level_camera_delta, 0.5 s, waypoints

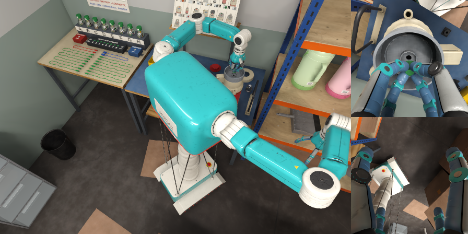R 555 915 421, 2 100 -1, -63 0 -77, 126, tips 0 -72 124, 72 0 123, 0 73 123, -73 0 123. L 296 921 959, -1 100 0, -67 -1 -74, 8, tips 0 10 123, 10 0 124, 0 -11 123, -12 0 123. Base. Camera 2019, -5 82 56, 100 6 0

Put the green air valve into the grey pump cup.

R500500500500500500500t500500500i500500500m500500500r500500500 L502512501500500500492t500496498i495500498m499506497r506500497 B500500500
